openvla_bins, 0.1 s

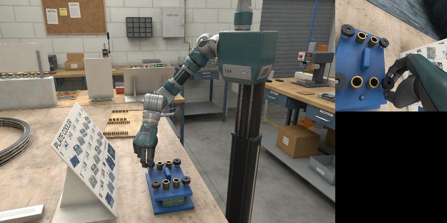R -65 187 875, 1 95 31, -26 30 -92, 21, tips 14 31 123, 24 68 125, 6 66 125, -10 40 61, -21 40 55. Base. Camera 545, 0 -95 -32

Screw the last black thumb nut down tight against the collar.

128 128 128 128 158 138 16 127 121 130 128 132 129 128 132 130 128 128 128 128 128 128 128 128 128
